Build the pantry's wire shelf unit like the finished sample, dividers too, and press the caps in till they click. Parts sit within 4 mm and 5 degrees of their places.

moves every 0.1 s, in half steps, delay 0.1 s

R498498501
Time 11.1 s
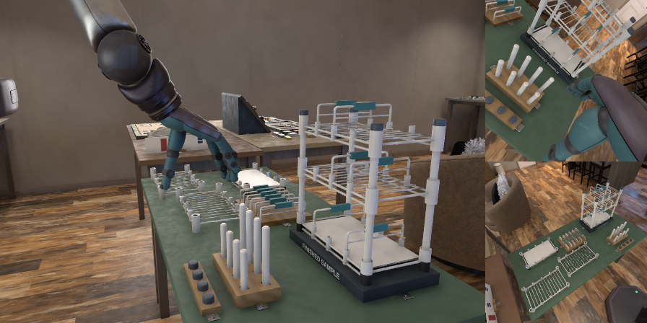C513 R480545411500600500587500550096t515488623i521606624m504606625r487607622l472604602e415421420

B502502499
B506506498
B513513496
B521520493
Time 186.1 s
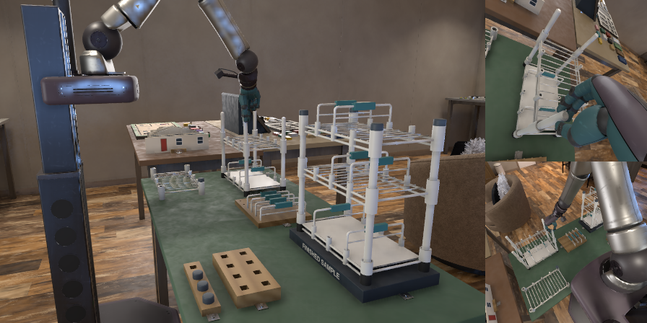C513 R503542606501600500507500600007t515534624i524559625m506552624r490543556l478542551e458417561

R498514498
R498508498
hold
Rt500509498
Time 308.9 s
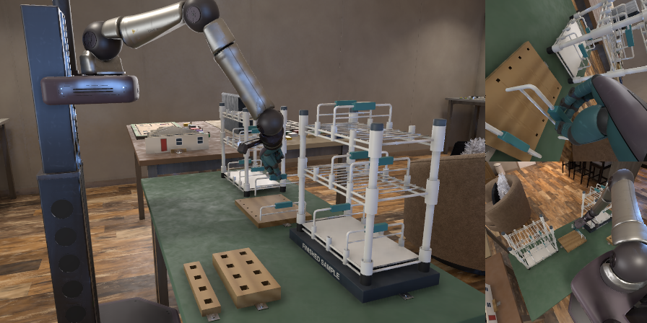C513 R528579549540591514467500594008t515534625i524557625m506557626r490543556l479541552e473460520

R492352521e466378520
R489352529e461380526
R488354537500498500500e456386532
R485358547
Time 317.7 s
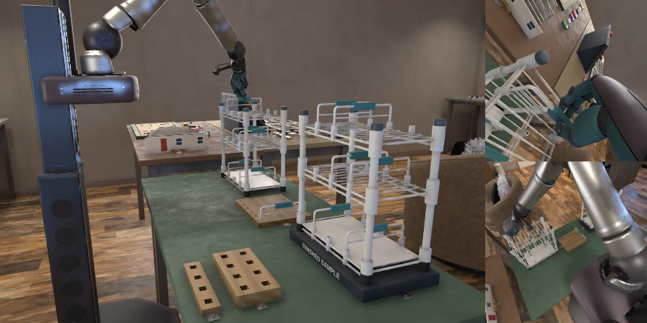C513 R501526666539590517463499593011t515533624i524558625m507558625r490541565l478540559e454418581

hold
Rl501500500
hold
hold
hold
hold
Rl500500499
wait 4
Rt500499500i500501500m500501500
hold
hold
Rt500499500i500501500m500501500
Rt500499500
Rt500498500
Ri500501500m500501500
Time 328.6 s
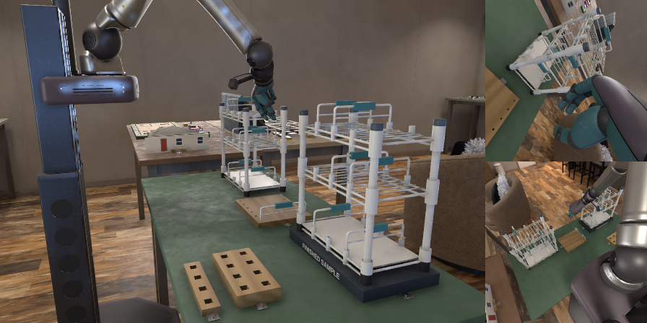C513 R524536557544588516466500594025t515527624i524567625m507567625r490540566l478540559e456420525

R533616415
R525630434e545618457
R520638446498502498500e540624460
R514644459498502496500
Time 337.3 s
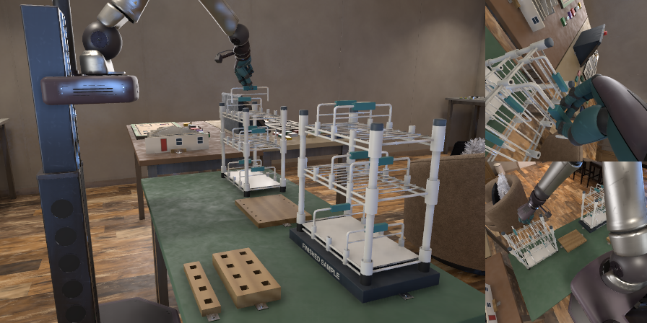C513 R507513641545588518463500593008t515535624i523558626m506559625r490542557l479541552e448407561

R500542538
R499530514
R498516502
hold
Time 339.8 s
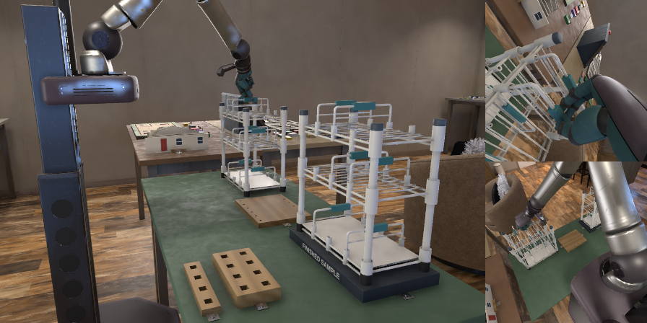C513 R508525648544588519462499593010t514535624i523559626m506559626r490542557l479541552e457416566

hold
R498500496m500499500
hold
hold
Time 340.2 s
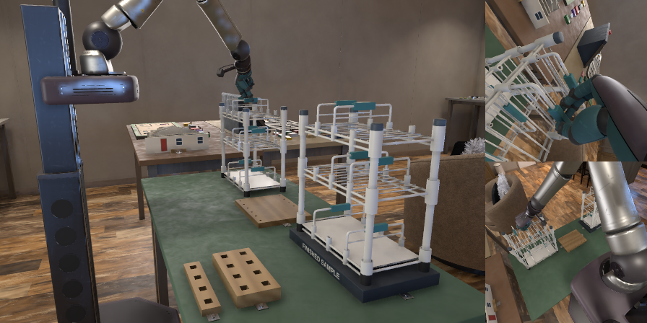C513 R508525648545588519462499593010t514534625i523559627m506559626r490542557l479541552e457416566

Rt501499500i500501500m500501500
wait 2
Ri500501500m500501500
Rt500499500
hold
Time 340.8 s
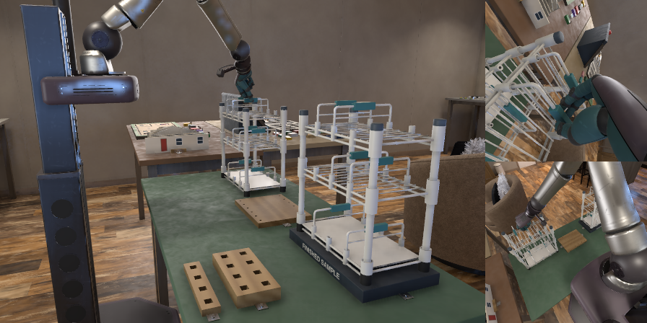C513 R508526648545588519462500593012t515533625i523560627m506561626r490542557l479541552e457417566

Ri500501500m500501500
hold
hold
Rt500494500i500505499m500505500r500498509l500499504
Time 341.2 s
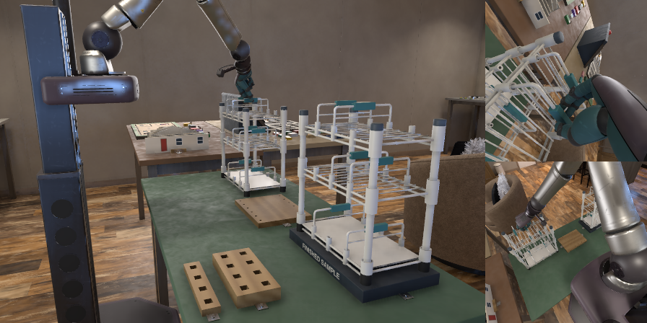C513 R508526648545588519462500593014t515532625i523561627m506562626r490542557l479541552e457417566

Ri500505499
Rl500499503
Rl500500502
Rl500500502
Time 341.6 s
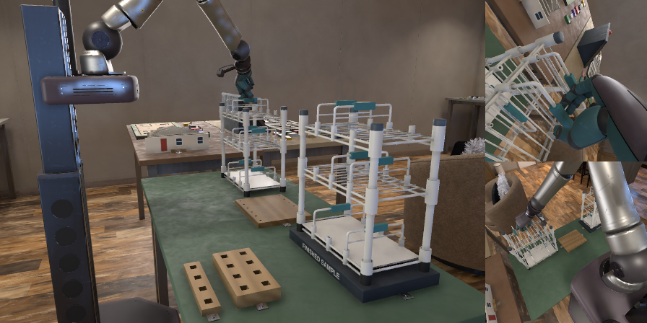C513 R508526648545588519462500593025t515527625i524566626m506566626r490540565l479540556e457417566

hold
Rl500500502
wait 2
Rt500506500i500494500m500494500l500499501
R498498500
Rt500506499i500494499m500494499
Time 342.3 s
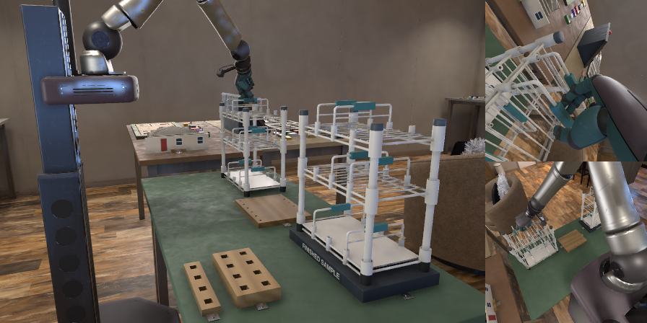C513 R508526648545588519462500593022t515528625i524565626m506565626r490540566l478540559e457417566

Rt500506499i500494499m500494499
Rt500505500i500495500m500494500
Rt500499500i500500501m500499500
Rt500500499i500501499l501500499
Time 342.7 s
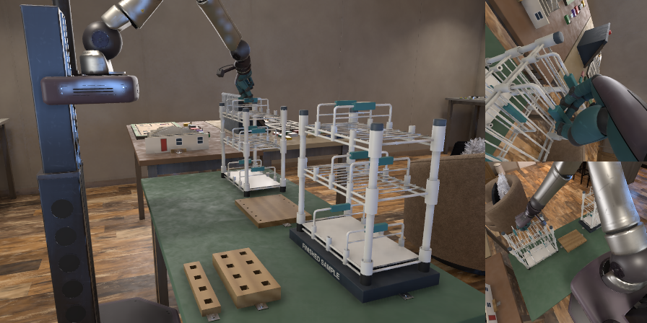C513 R507526648545588519462500593010t515534625i524558625m506558626r490540566l478539560e457417566

Ri500501499m500501499r500500499
Rt500504499i500499499m500498499
Ri500498500l500500499
hold
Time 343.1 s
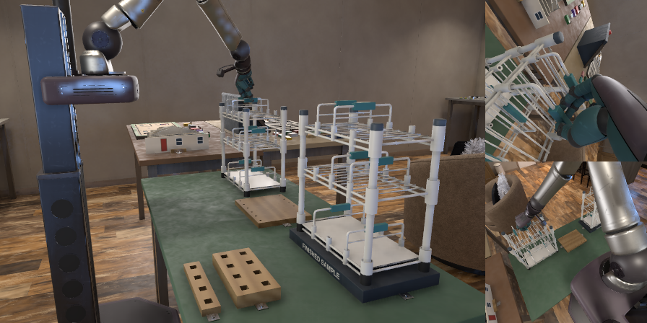C513 R508526648545588519462500593010t515533624i524559625m506558625r490540565l479539559e457417566

Rt500502500
hold
hold
Rt500502500m500499500l500500499
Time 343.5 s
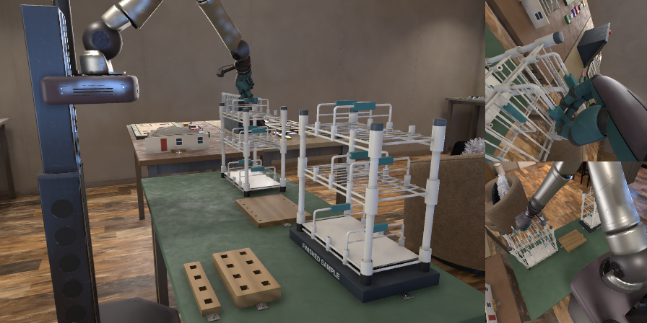C513 R507526648545588519462500593010t515533625i524558625m506558625r490540565l479539558e457417566

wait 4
Ri500499500
hold
hold
hold
Rt501499500i500501500m500501500
hold
hold
Ri500501500m500501500
Rt500499500
hold
Rt499500500i500501500m500501500
Rt499500500
hold
Ri500501500m500501500
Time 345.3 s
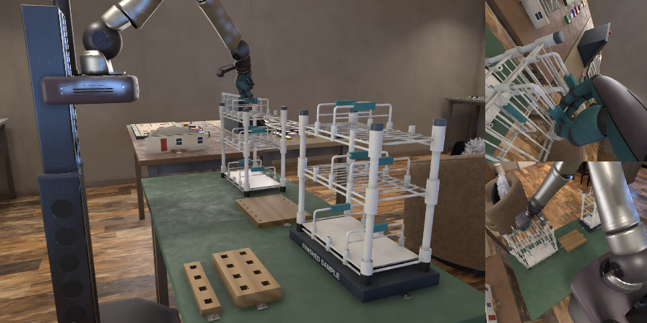C513 R507526648545588519462500593014t515531625i524560625m506560626r490540565l479539558e457417566

hold
hold
Rt500495500i500506500m500506500r500500501l500500502
hold
hold
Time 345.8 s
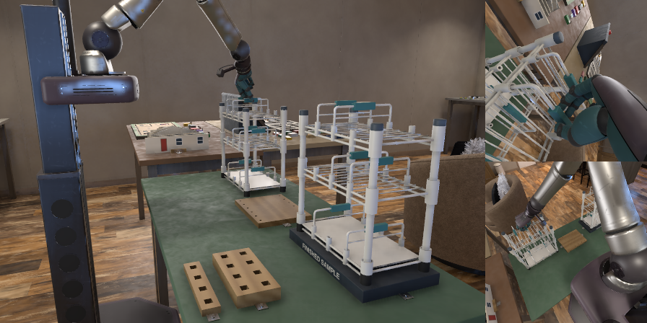C513 R507526648545588519462500593017t514530625i524562625m506562626r490540565l479539558e457417566

hold
hold
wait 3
Rt501490500i500510500m500510500
Rt501483500i500517500m500518500
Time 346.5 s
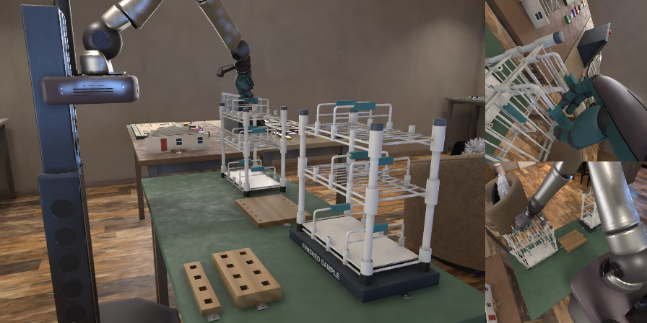C513 R507526648545588519462500593026t514526625i524567625m506567626r490540566l478539559e457417566

hold
Rt500491499m500508499
hold
hold
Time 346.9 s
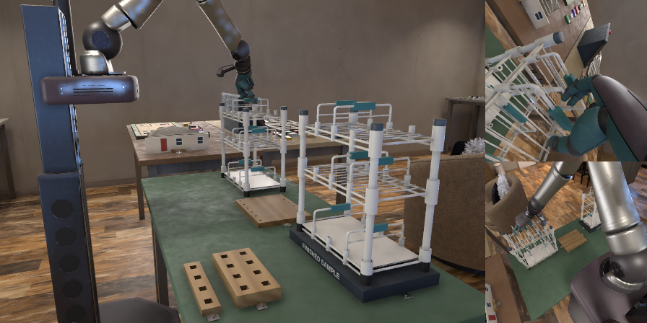C513 R507526648545588519462500593059t515510625i524583625m506584625r490540566l478539559e457417566

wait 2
R498496498
R498494498
R498486498
R498472498
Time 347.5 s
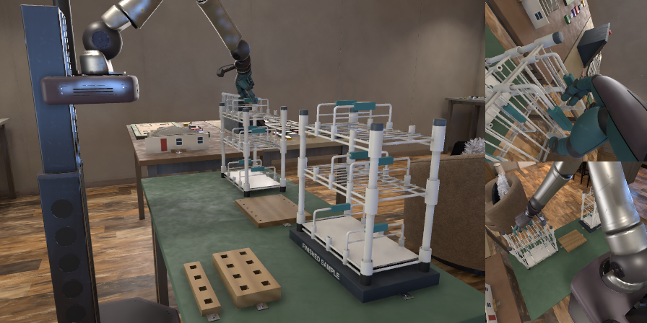C513 R507525648545588519462499593060t515509624i524584625m506584625r490540566l478539559e457416566

R497456488500502502500
R491442469499506506500
R485446438497510512500
R478460403494516519500e451450471
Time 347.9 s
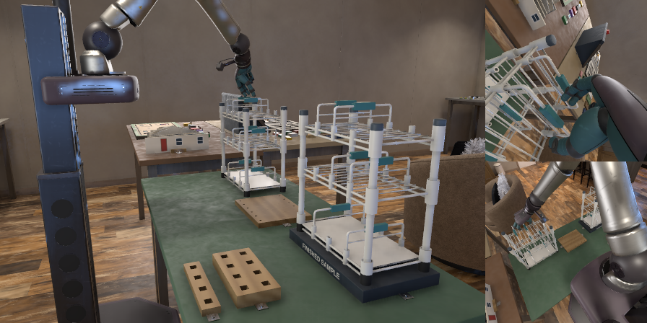C513 R507519646544588518464499593060t515509624i524584625m506584625r490540566l478539559e453412567

R475480377491520525500e456456463
R473494362491524529500e460462461
R471500354490526533500e464468464
R469502354492528535500e467474466
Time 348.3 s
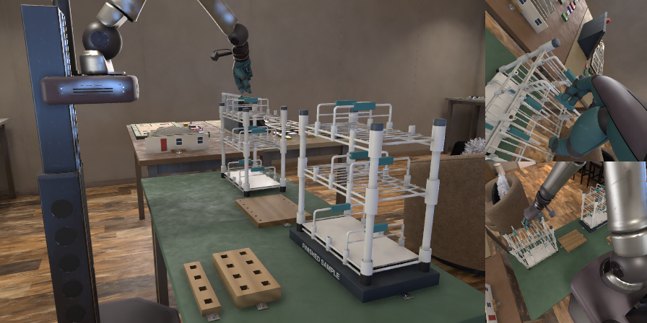C513 R503516627533594510474499597060t515509624i524584625m506584625r490540566l478539559e445405561

R469504354492528535500e473478467
R471506354494528536500e477484467
R471508356494526534500e486490466
R472512364497524530500
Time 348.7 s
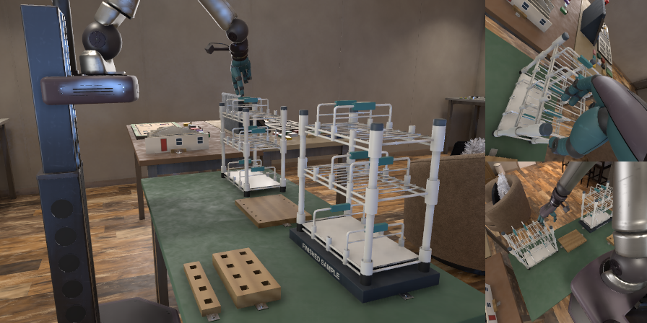C513 R498517604516599503489499599060t515509624i524584625m506584625r490540566l478539559e441401556

R476520385497520526500
R481532413498514520500
R488534446
R493524473499504506500
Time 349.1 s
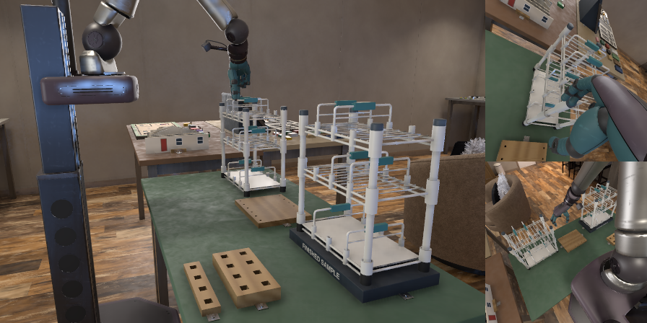C513 R494520586502600500500500600060t515509624i524584625m506584625r490540566l478539559e440401551

hold
R496502496
hold
hold
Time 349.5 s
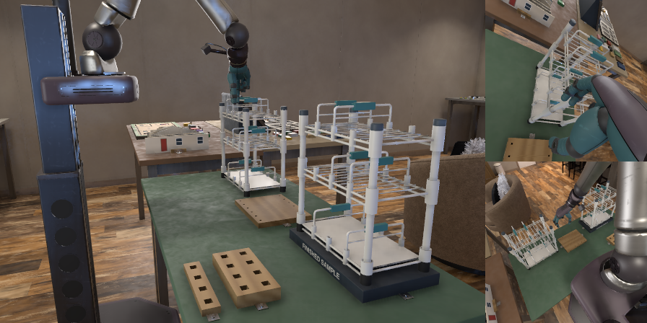C513 R493522584500600500501500600060t515509624i524584625m506584625r490540566l478539559e442402550

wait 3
R500500502
hold
hold
R498498500
hold
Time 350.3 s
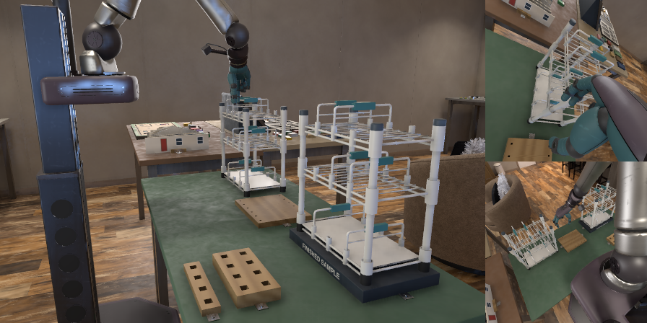C513 R494523585500600500501500600060t515509624i524584625m506584625r490540566l478539559e442402550

hold
R494486503499498494500t500513500i500488500m500488500
R489478509500496486500
R478484522501492472500t500512500i499488500m500488500
R469502531502488462500t500510500m500490500
R464520536503486454500t500504500i500494500m500495500
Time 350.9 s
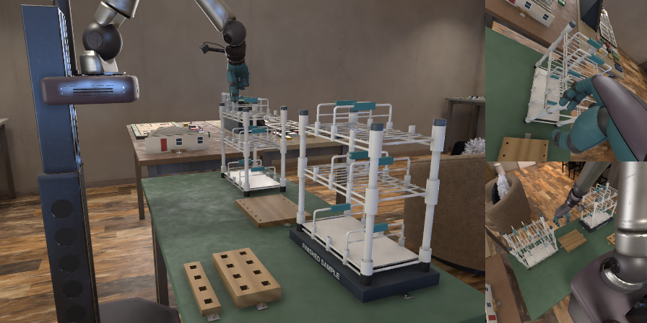C513 R493520586507600500499500600036t515521624i524572626m506572625r490540566l478539559e439400550

R464530534503486452500t500503500m500496500e495500457
R467534531503486452500t500500499i500499500m500499500e508510443
R469534527503488454500t500501500i500499500m500499500l501500499
R469534525503486456500i500498500l501500500e529524455
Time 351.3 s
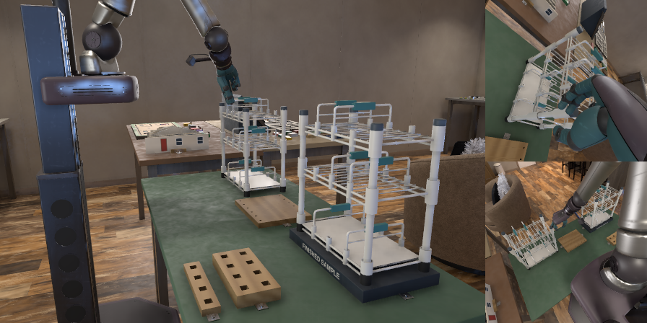C513 R489524592531595504492499600025t515526624i524566626m506566625r490540566l478539559e437399544

R469534525504486458500r500500499l500500499e535524492
R473536527505486456500t500501500i500499500r500500501l500500501e544526525
R477538530507486454500t500501500i500501500r500500501e558534544
R480542532507486451500i500501500
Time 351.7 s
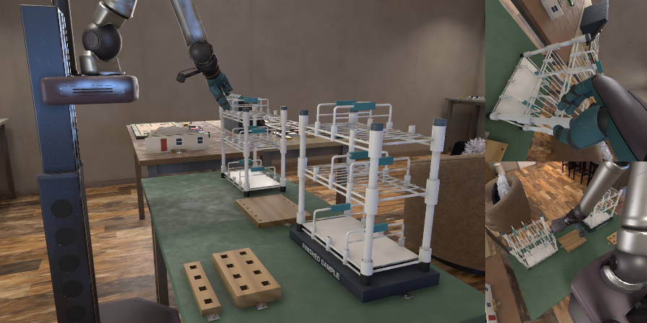C513 R485529597551585509484499599023t515527624i524564626m506566625r490540565l479539559e442403541

R484544533510486449500
R486548535510486449500
R492550537512486449500
R497556544512486449500
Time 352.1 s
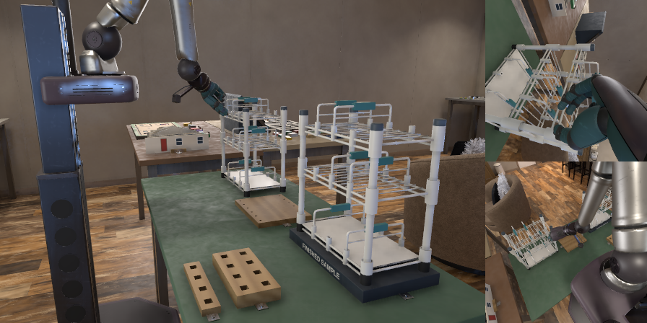C513 R483536603571569518476499597023t515528624i524565626m506566625r490540566l479539560e454412548

R506562553513486451500
R514570560513486453500
R519578562512488461500
R520578554509492469500
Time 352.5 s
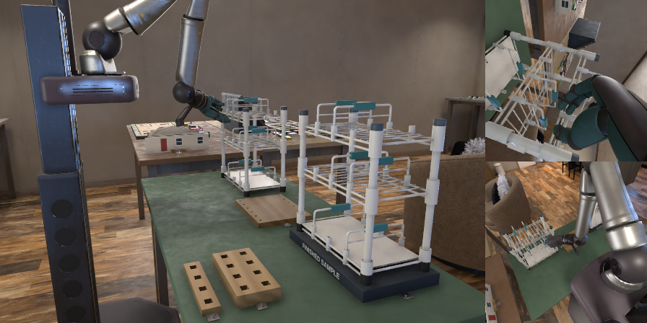C513 R484544612584546528469500595023t515528624i524565626m506566625r490540566l479539560e470433556

R516568540506494481500
R508552523
R503530510502498496500
hold
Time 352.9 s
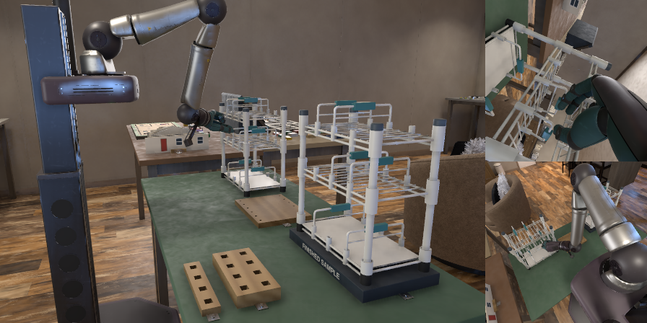C513 R487555619588533533465501594023t515528624i524565626m506566625r490540566l479539560e476451562

hold
hold
hold
R510502503
R521508508e503504494
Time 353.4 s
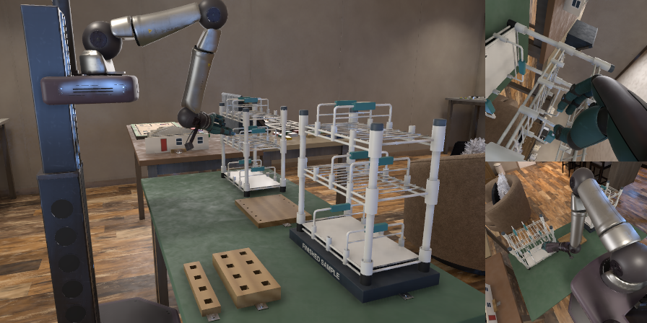C513 R487557620588533533465500594023t515528624i524565626m506566625r490540566l479539560e477454562

R531512513e502508498
R535512514
R533510512
R527508509
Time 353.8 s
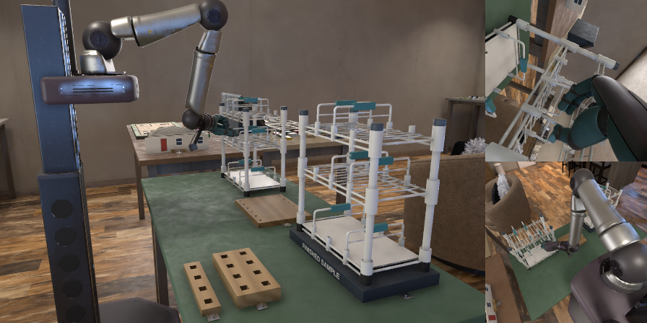C513 R491559622588533533465500594023t515528624i524565626m506566625r490540566l479539560e477455562

hold
hold
hold
hold
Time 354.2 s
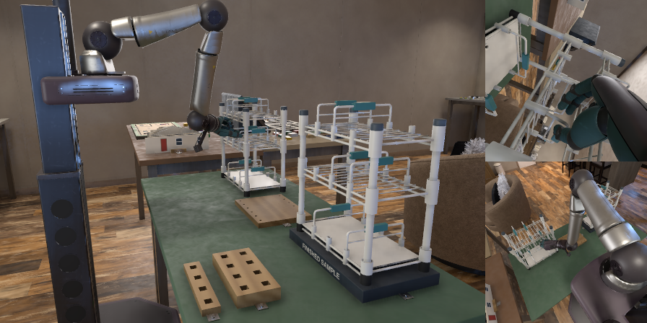C513 R495560623588533533465500594023t515528624i524565626m506566625r490540566l479539560e477455563

Rt500505500i500494500m500495500
hold
Ri500494500m500495500
Rt500504500i500494500m500495500
Rt500504500i500494500m500495500
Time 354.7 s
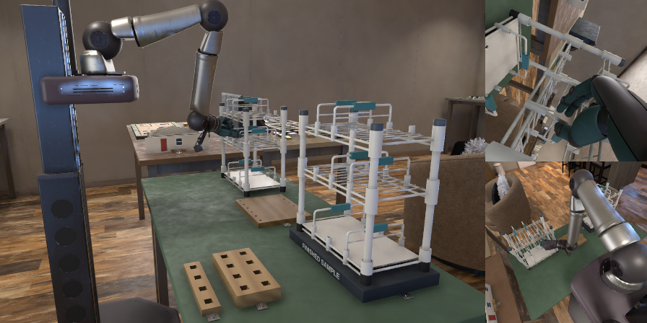C513 R495560623588533533465500594013t515532624i524560626m506561625r490540566l479539560e477455563

Rt500504500i500493500m500495500
Rt499504500i500494499m500495500
Rt499500500i500498499m500495500
Rt500502500i499497499m500500499r500500499l500500499
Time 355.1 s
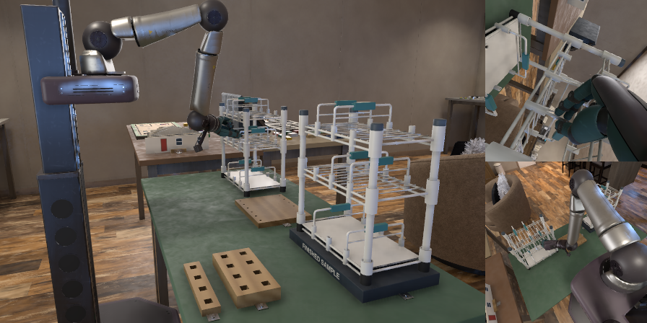C513 R495560623588533533465500594003t515536625i524553626m506555625r490540566l479539560e477455563

R500498498t500502499m500501499
Rr500500498
Rl500500499
hold
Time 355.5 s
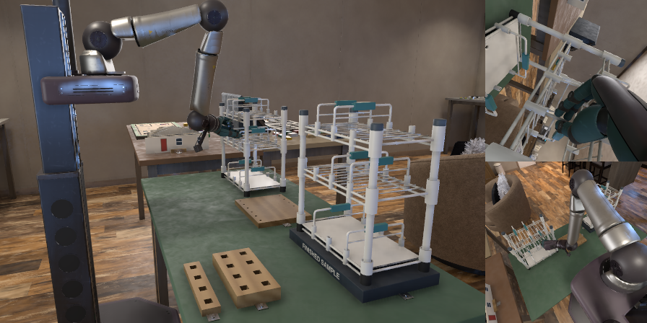C513 R495560623588533533465500594003t515535625i524552626m506554625r490540565l479539559e477455563

hold
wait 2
Ri500499499
hold
Ri500499500
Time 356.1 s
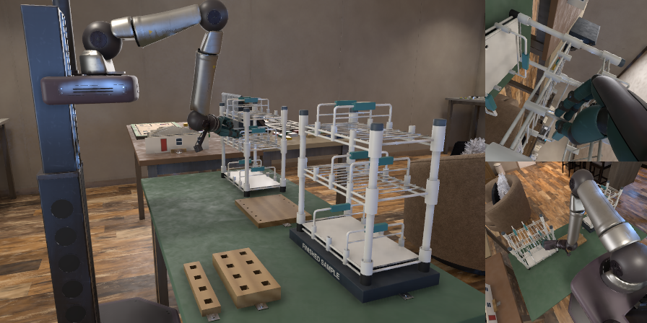C513 R495560623588533533465500594003t515536624i524552626m506554625r490540564l479539558e477455563

hold
hold
Ri499498499
hold
hold
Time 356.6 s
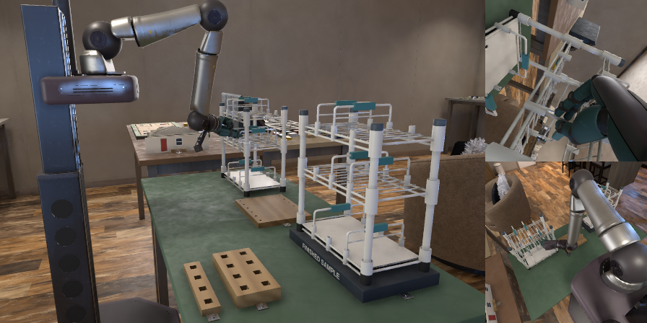C513 R495560623588533533465500594003t515536624i524553626m506555625r490540564l479539558e477455563

hold
Rt501499500i500501500m500501500l500500499
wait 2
Ri500501500m500501500
Rt499499500
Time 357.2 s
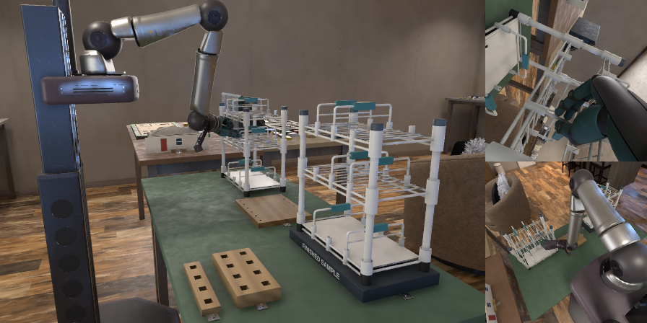C513 R495560623588533533465500594005t516535624i524554626m506555625r490540564l478539557e477455563

hold
Ri500501500m500501500
Rt500499500
hold
Rt500499500i500501500m500501500
Rt500498500
hold
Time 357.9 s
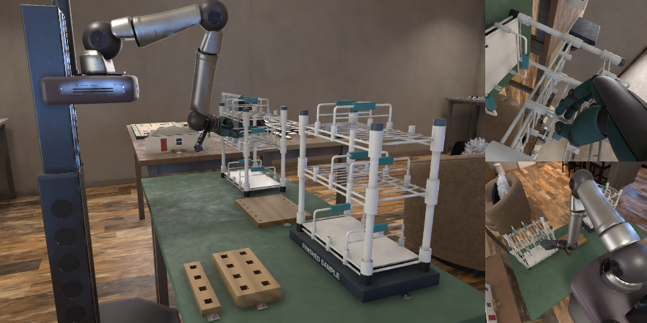C513 R495560623588533533465500594008t515533624i524556626m506557625r490540564l478539557e477455563

Rt500498500i500501500m500501500
Rt500498500
Rt499498500
Rt499498500i500501500m500501500
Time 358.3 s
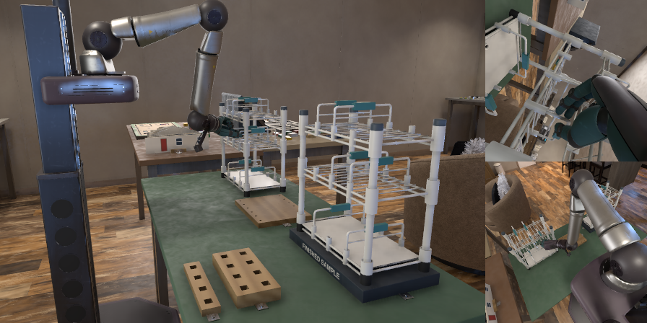C513 R495560623588533533465500594012t515531624i524557626m506558625r490540564l478539557e477455563

Rt499498500
Rt500498500
Rt500498500i500501500m500501500
Rt500498500
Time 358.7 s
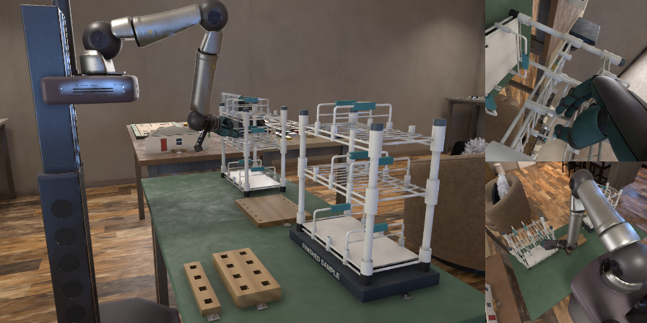C513 R495560623588533533465500594015t514528624i524558626m507559625r490540564l478539557e477455563

R496498498t500498500
R494498495i500501500m500501500
R490496495
R488496495
R483492492i500501500m500501500
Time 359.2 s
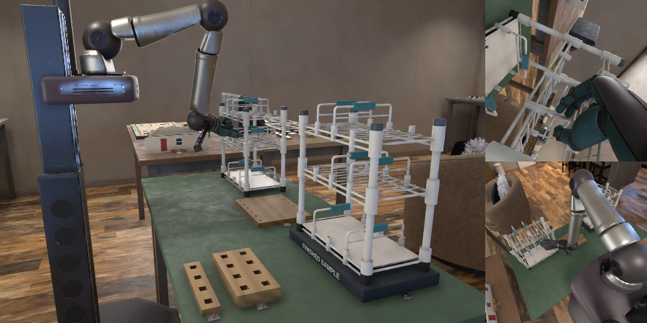C513 R495560623588533533465500594019t514526624i524559626m507560625r490540564l478539557e477455562

R477490489
R469488487m500501500
R463486486i500501500m500501500
R467486486m500501500
